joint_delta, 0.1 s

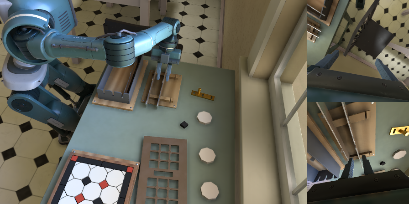R joints 102 28 -112 85 -83 94 -18, 496 -208 887, -11 -32 -94, 95 -32 0, 26. L joints 117 34 -102 79 -69 98 -136, 515 195 1063, 0 0 -100, 0 100 0, 110. Torso joints 328. Base. Camera 318 -991 1658, 12 64 -76, 99 -13 4

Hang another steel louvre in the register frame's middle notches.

R490496496496491491501500 L500500500499500500500500 B500500500
